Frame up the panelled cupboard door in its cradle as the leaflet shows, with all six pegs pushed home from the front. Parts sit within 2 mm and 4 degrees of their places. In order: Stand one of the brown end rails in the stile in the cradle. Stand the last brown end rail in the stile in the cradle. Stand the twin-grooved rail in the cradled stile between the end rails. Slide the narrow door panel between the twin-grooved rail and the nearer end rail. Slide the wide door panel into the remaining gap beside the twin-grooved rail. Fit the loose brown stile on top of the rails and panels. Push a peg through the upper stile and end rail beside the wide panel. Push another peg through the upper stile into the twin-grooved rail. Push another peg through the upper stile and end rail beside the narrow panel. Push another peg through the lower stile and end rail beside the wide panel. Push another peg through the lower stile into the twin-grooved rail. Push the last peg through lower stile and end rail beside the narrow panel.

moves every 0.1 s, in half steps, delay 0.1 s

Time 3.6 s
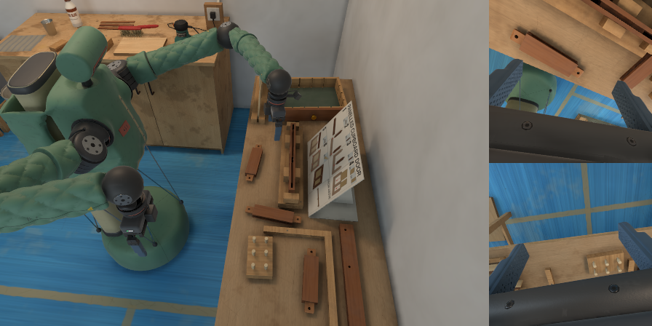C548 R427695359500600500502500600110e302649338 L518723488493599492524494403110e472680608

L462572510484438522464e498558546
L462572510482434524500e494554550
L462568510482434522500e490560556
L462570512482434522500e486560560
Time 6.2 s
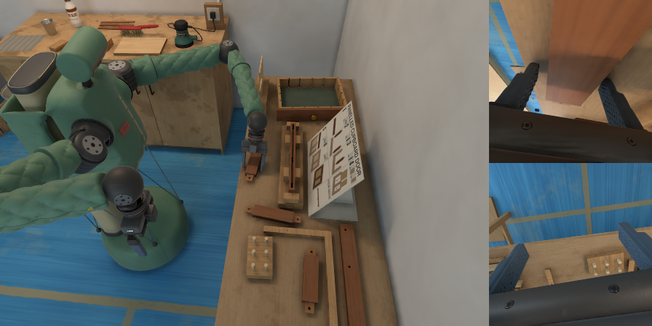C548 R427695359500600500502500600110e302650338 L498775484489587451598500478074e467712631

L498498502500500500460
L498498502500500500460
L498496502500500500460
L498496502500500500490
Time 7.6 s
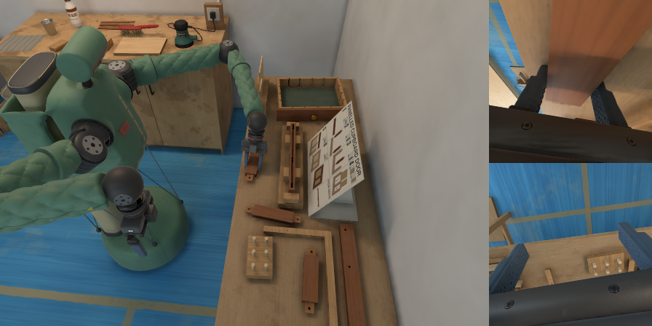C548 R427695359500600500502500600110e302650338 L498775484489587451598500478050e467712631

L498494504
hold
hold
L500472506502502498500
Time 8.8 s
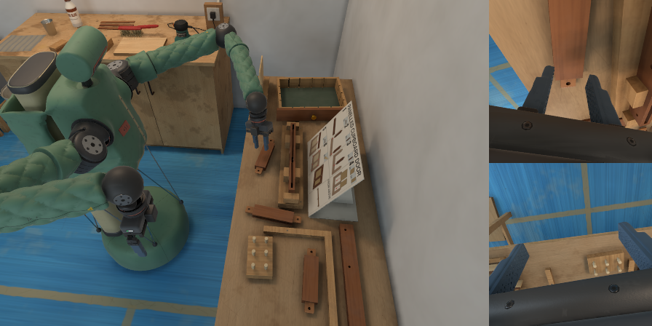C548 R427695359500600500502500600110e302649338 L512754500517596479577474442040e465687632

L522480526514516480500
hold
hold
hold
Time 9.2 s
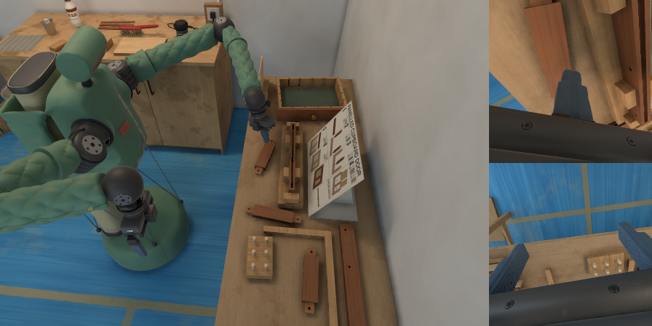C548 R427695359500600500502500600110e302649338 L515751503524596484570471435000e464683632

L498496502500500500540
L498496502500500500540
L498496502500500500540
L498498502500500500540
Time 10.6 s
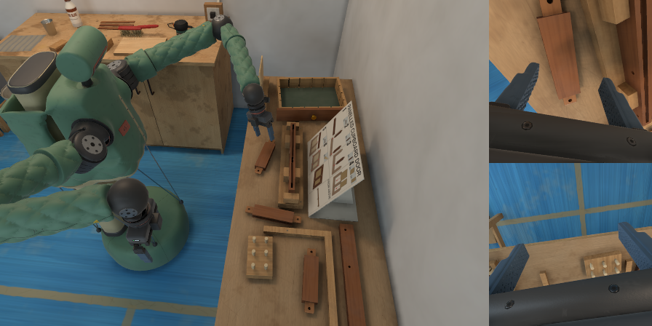C548 R430702357500600508500492600110e304653335 L513748510523596484571472435074e461683637

R554600482526486504500 L464452598506500508500e452482570
R564604494528482504500 L460446608506500510500e444480574
R572602512526476506500 L460444614506500510500e438482576
R576596526522474506500 L460446612506500510500e438488572
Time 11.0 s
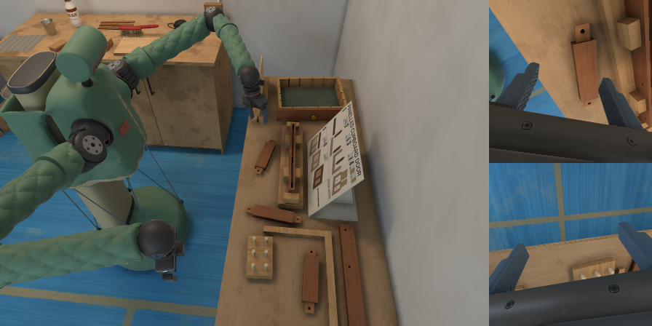C548 R444726354493596529488471595110e322673324 L505737532517598488572479434074e447678656

R566574538516476506500 L466452594506500508500
R554552542510478504500 L470462576506500508500
R546540542506480504500 L474466566506500508500
R544536546506480504500 L474466566504500508500
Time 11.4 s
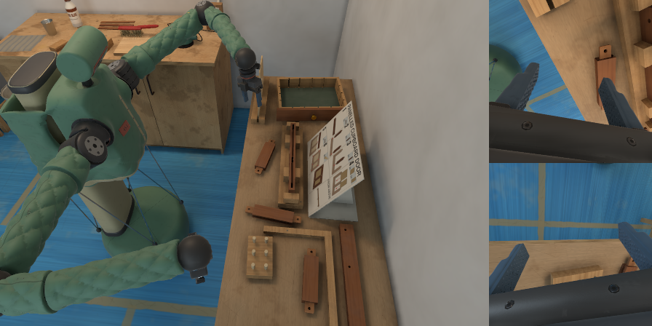C548 R455738361485592535475462589110e337692318 L500730547512599491573485433074e439677666

R544530554504480504500 L474466568504500506500e464496532
R542526560502478504500 L474466568504500506500e462494532
R540522564502476504500 L474464568506500506500e464492528
R536516564500478504500 L474466566504500506500
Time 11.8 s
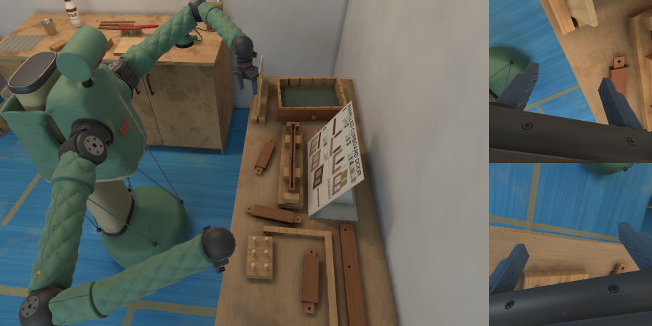C548 R466745373476591535462458583110e361728320 L494723563507600495573491433074e427676676

R534512566498478504500e600574534 L474466566504500506500
R532510568496476504500e592528528 L474468566504500506500
R528504570496476502500e582496522 L476468564504500506500
R524500570494478500500e576482520 L478470560
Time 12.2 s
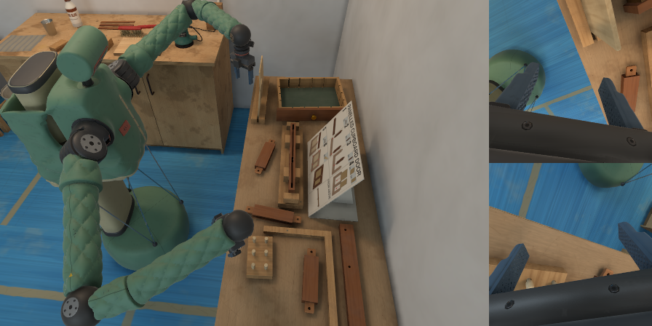C548 R473748387468591528450459576110e378735325 L489716576503600497574496433074e418676683

R522500572494478500500e576480522 L478470558504500504500
R520498572492476500464e574474522 L480472554
R518494576490476500500e580466526 L480472550502500504500
R514490576488476500500e582462530 L482478546502500504500
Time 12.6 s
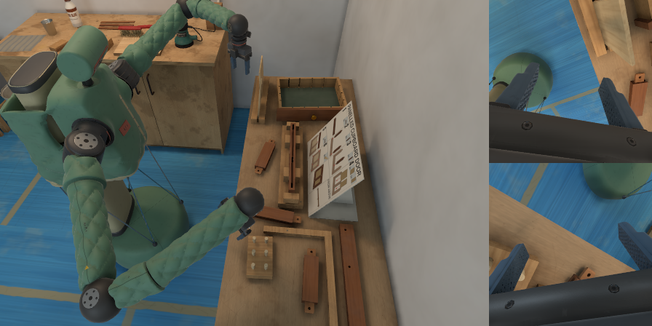C548 R478748402464592517438463569110e393728329 L486711587501600499574499432074e411677688

R512488578486476500500e584458534 L486480538
R510486580484474498500e586448538 L490488522
R506484584482472496500e586438542
R504480584478472494500e586430546 Le510502496
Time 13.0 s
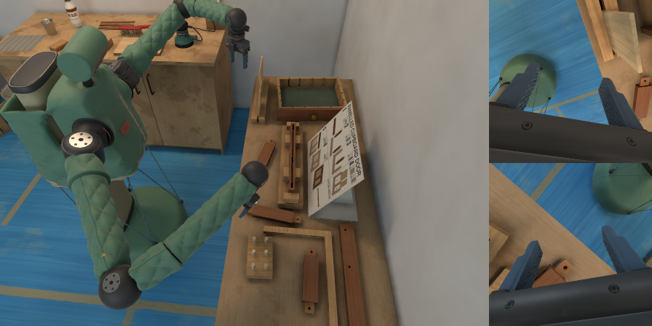C548 R480746416463593502427470561074e404721333 L484709592500600500574500432074e407678690

R504476586476472494500e588420554 Le510500496
R502474586474470492500e590414564
R502472594468468490500e596398578
R502470596464468488500e596384592
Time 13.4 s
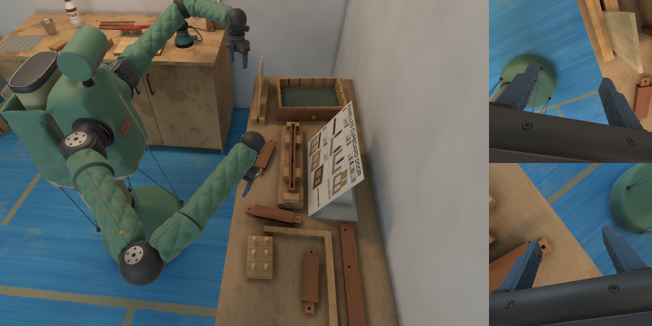C548 R481742433469593478414483549074e421704343 L484709592500600500574500433074e407678690

R508476594468474488500e590384602
R516486586474480490500e576394600
R532508584486490494500e570402610
R550530594e570396630
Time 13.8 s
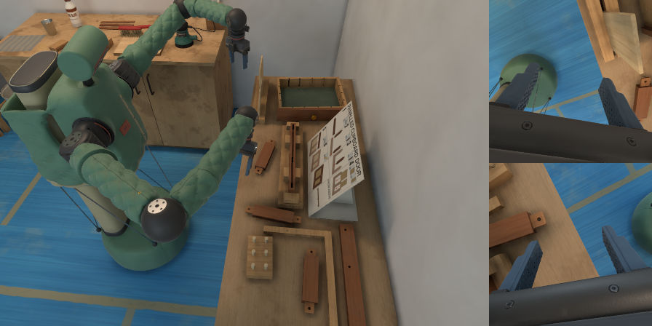C548 R484739452482587454406499535074e437681362 L484709592500600500574500433074e407678690

R560544604500498498500e568400644
R564546606e570446642
R564546606e572500626
R562548604e572536616
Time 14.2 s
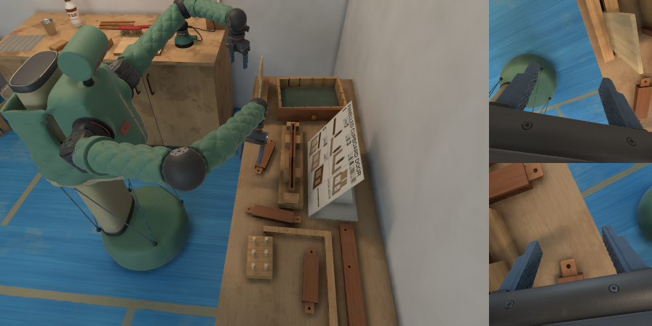C548 R498749476483586452406500534074e454662394 L484709592500600500574500433074e407678690

R558546598e566544612
R552542592e556546604
R544534580e546544592
R538528568e538542580
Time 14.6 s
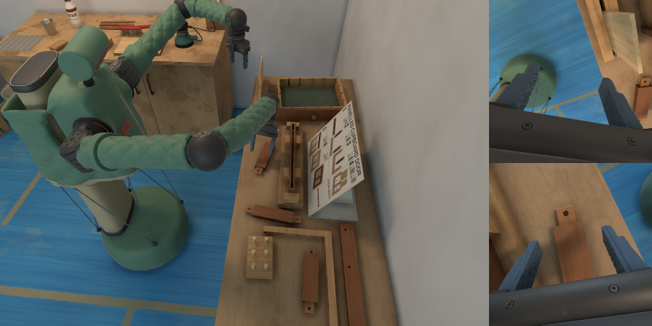C548 R510758495483586452406500534074e465668415 L484709592500600500574500433074e408678690

R524518542e526534554
R508508518e514522530
hold
hold
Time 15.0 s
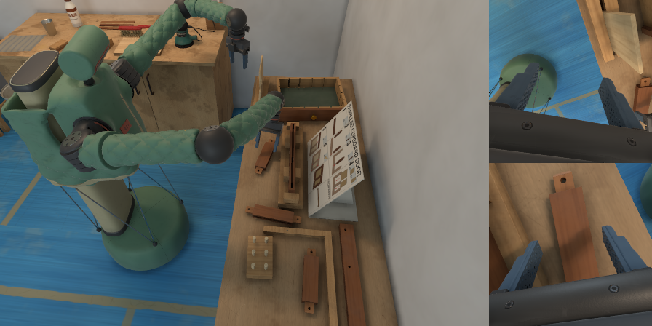C548 R513761501483586453406500534074e467671420 L484709592500600500574500433074e408677690

hold
hold
hold
R498496498 L500498496
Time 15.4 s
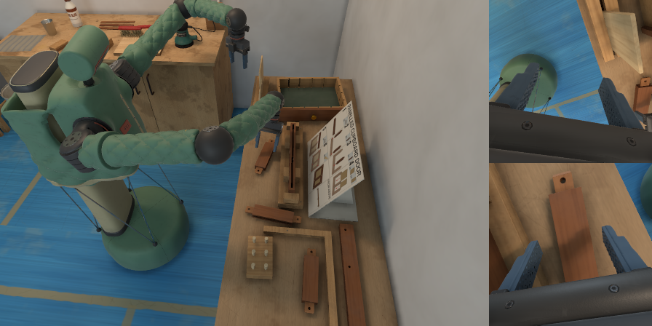C548 R513761501483587453406500534074e467671420 L484709592500600500574500433074e407678690

hold
hold
hold
R492516488500502500500
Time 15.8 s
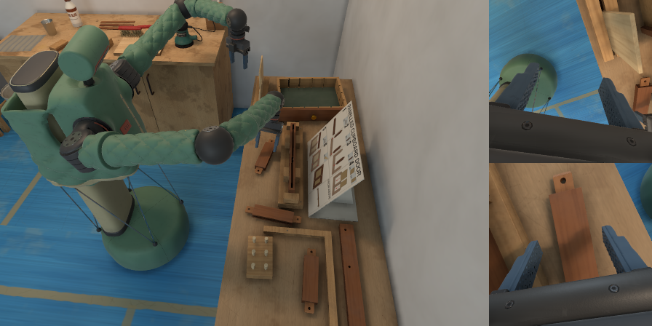C548 R513761501483587453406500534074e467671420 L484709592500600500574500433074e408677689

R488536476
R486550468
R488550468
R488544472e506528494
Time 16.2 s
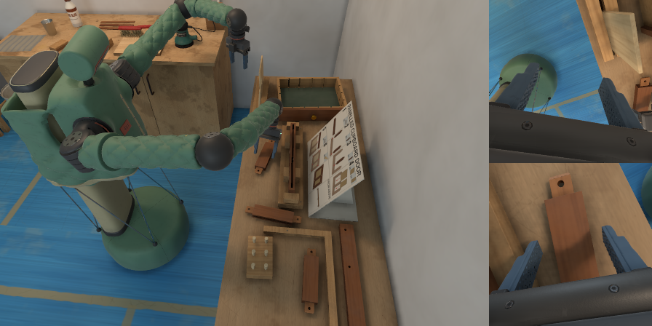C548 R511769497482587453406500535074e467675417 L484709592500600500574500433074e408677689

R490532480
R494516490
hold
hold
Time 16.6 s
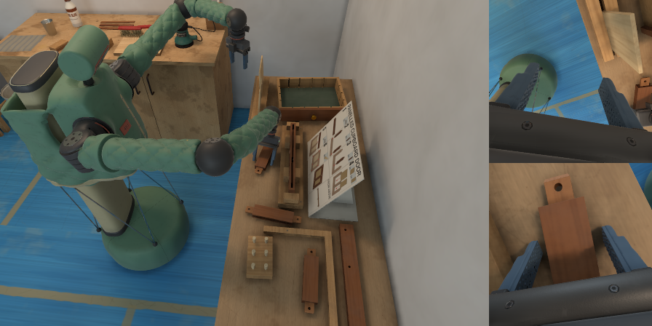C548 R510775494483586453406500535074e467678414 L484709592500600500574500433074e408677690

R498496498500500500460
R498496498500500500460
R498496498500500500460
R498498498500500500460
R498498498500500500490
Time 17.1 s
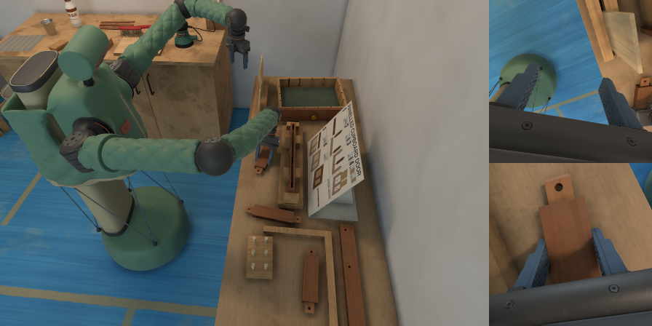C548 R510775494482586453406500535050e467678414 L484709592500600500574500433074e408677689

R498498498500500500490
R498498498500500500490
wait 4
R500476504504502496500
R504454510506506492500
R510442516512512482500
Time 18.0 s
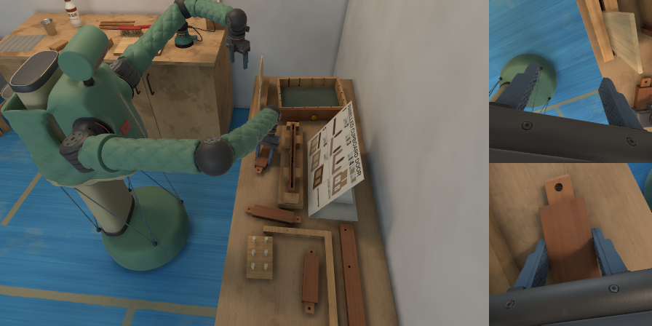C548 R511771495484588455407502537050e466676413 L484709592500600500574500433074e408677689

R516444524516520474500e490476490
R526444532522526464500e488474488
R534446540526530458500e488478486
R538450544530532454500e490484486
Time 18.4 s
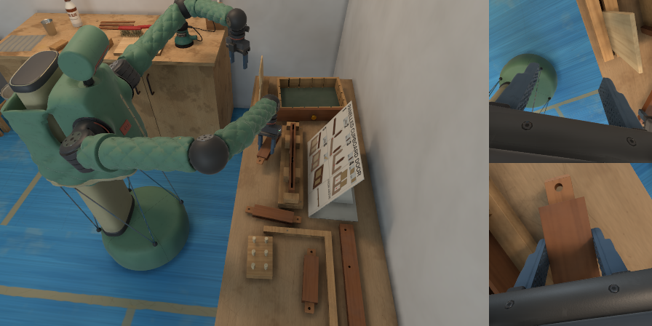C548 R516760501499595469417516553050e463669409 L484709592500600500574500433074e408678690

R542448546532536450500
R542454546532536448500
R544454546532536448500
R544456546532536448500
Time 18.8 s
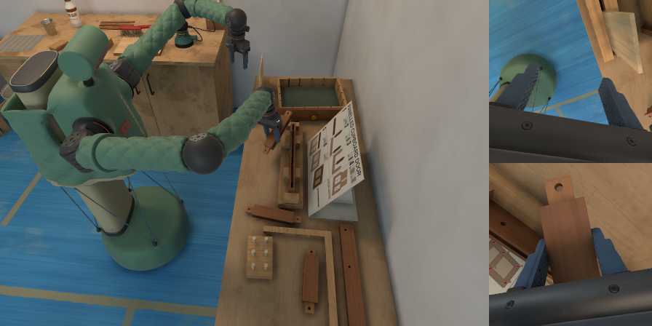C548 R525751511527595486441528576050e460665406 L484709592500600500574500433074e408677690

R546456544534536448500e502492512
R546458544532536448500
R546456544532536448500
R548456546532536448500
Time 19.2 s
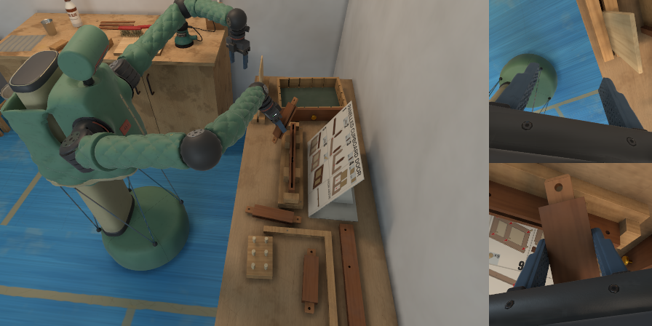C548 R535743520557582496473524593050e460662408 L484709592500600500574500433074e408677690

R548456546530534450500
R546460544528532454500e524516558
R544466542524530458500
R538480538520524466500
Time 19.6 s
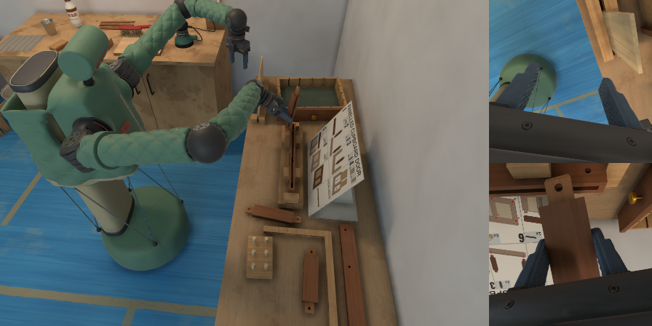C548 R545735529579561494501509600050e464663417 L484709592500600500574500433074e408677689

R530496532516518472500
R516502516510510482500
hold
R498496498
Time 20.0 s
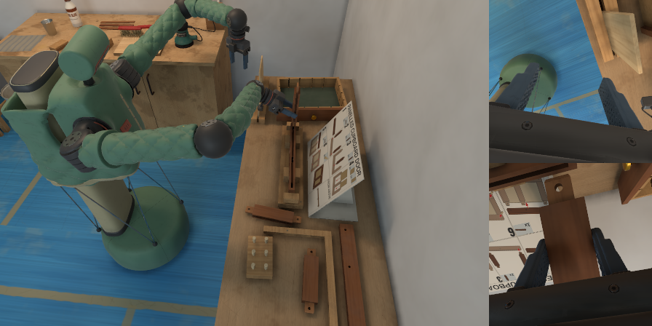C548 R549735534586550491511500599050e467668423 L484709592500600500574500433074e408677689

hold
hold
R498502498
R498508498500502502500
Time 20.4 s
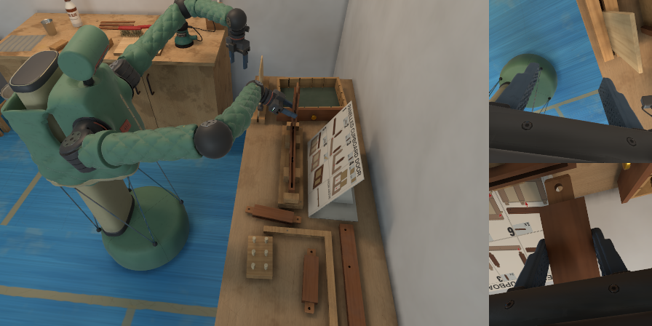C548 R549735534586550491510500599050e467668423 L484709592500600500574500433074e408677689

R498512496e508514514
R498514498e508514514
R498516498e508518512
R496520498e510524512
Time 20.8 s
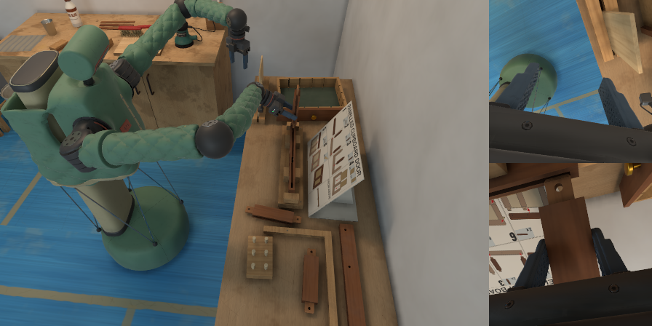C548 R549739534585551490511500599050e468669424 L484709592500600500574500433074e408677689

R498522498e510524512
R498524498e510526512
R498526498e510528512
R498524498e510526512
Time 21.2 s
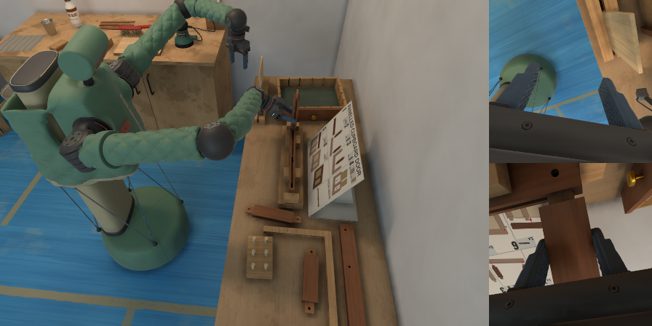C548 R549745534585551490511500599050e469672424 L484709592500600500574500433074e408677689

R498512498
hold
hold
R498502498
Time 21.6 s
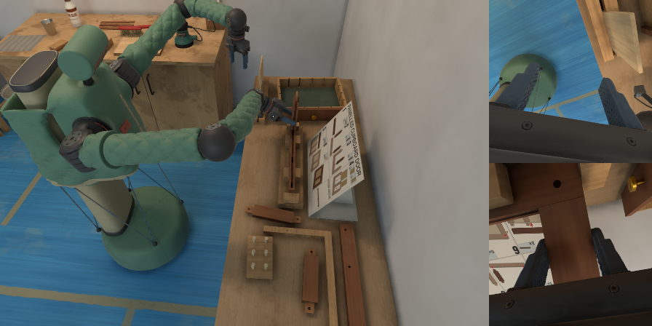C548 R549746534586550490511500599050e469673425 L484709592500600500574500433074e408677689

R498502498500500502516
hold
hold
hold
hold
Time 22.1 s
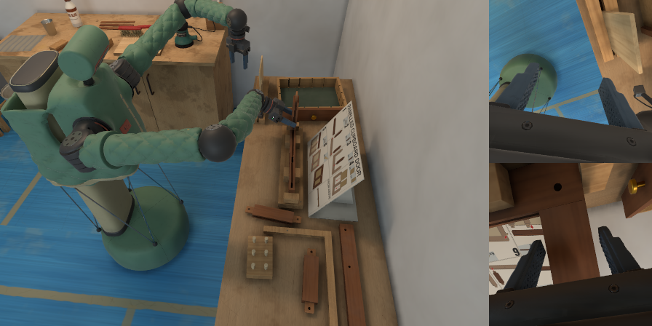C548 R549747534586551490511500599066e469673425 L484709592500600500574500433074e408677689

hold
hold
hold
R468490502
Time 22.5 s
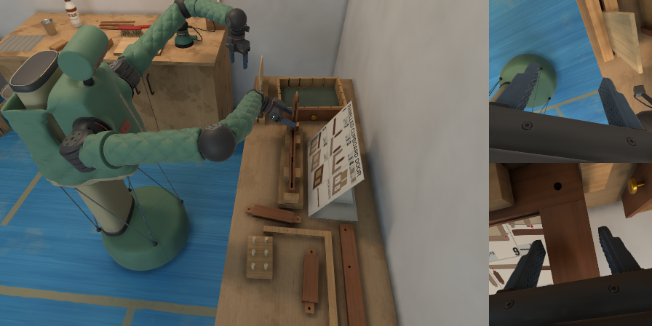C548 R549746534585551490511500599066e469673425 L484709592500600500574500433074e408677689

R438482500e496488498
R424474478496494506500
R434474446490488512500
R452480406482480524500e462468406
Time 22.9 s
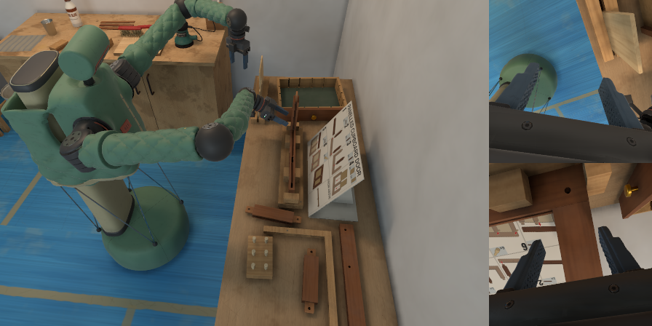C548 R538743531584553492509502600066e467670422 L484709592500600500574500433074e408677689

R468486380476474532500e448462388
R476486362470468540500e436462378
R475488362468464542500e434470388
R478486358466460546500e432472396
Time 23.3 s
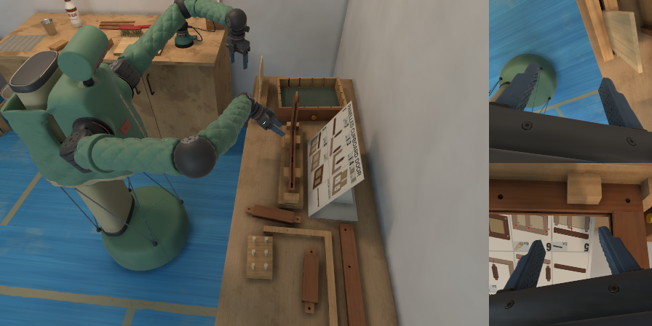C548 R531741508572570496487519597066e456661399 L484709592500600500574500433074e408677689

R478488356464458550500e436478410
R482492358464458550500e448490430
R484494356462458550500e458498444
R488498356462458550500e470506458
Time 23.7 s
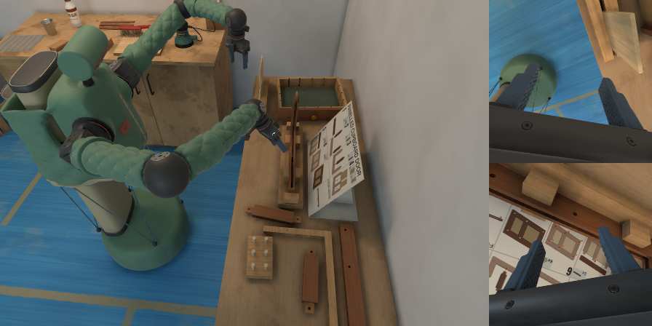C548 R527739476543590492446532578066e439655376 L484709592500600500574500433074e408678690

R492502356462458552508e482510472
R498506354462458550500e492512484
R502508350462458550500e500512492
R508512348462460548500e508514500
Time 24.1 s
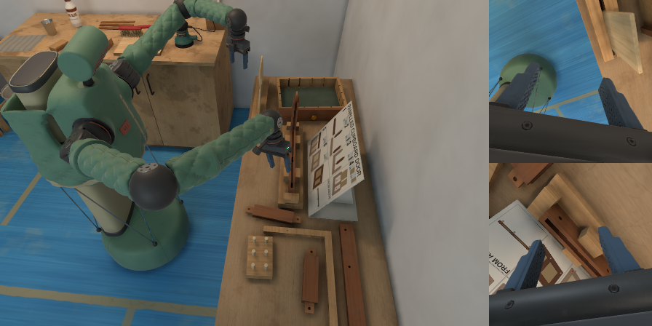C548 R526741447515596476417525549066e434656369 L484709592500600500574500433074e408678690

R513514352464462544500e516534496
R520518354468466540500e518548492
R522524360472472534500
R526526366478478526500
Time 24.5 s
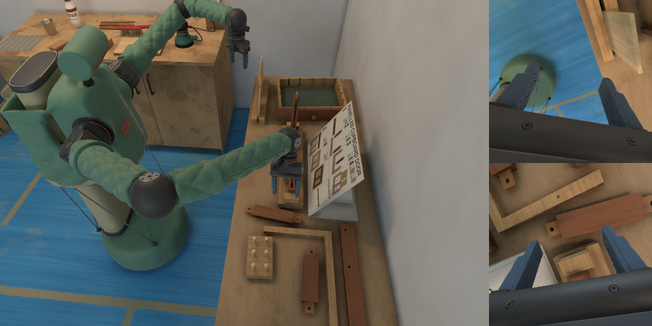C548 R530745418496590458403506524074e434663366 L484709592500600500574500433074e408678690

R528526374484486516500e510528496
R532528372490492508500
R534532370e500562472
R534534370
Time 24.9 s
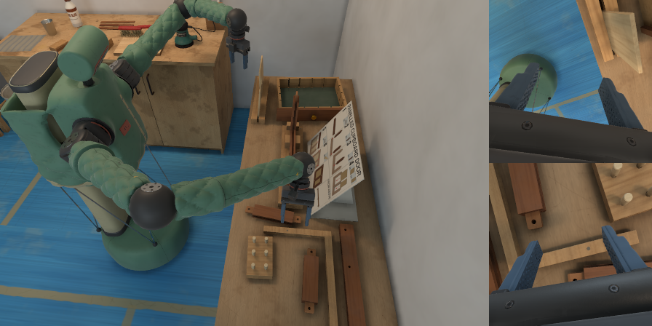C548 R536750396492587451401500516074e433666363 L484709592500600500574500433074e407678690

R534536364
R534528378
R530528388e508554490
R526522404e510552494
